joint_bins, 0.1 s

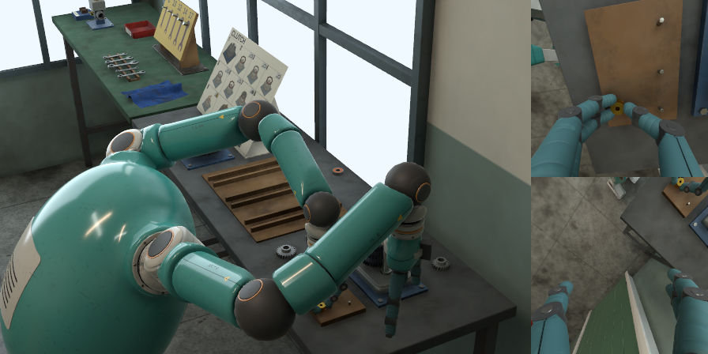R joints 156 108 -98 93 107 -114 -31, 430 -475 225, 0 1 -100, 65 76 1, 126, tips 0 -75 146, 12 74 147, -12 74 147. L joints 147 10 -98 75 -61 72 83, 398 -201 29, 0 0 -100, 100 -9 0, 10, tips 0 14 145, 12 -12 147, -12 -14 146. Torso joints 327. Base. Camera -112 -1413 1070, 27 83 -49, 94 -33 -4

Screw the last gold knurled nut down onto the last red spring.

128 128 128 128 128 128 128 255 128 128 128 128 128 128 128 128 128 130 130 129 129 129 130 128 0 128 128 128 128 129 127 128 128 128 128 128 128 128
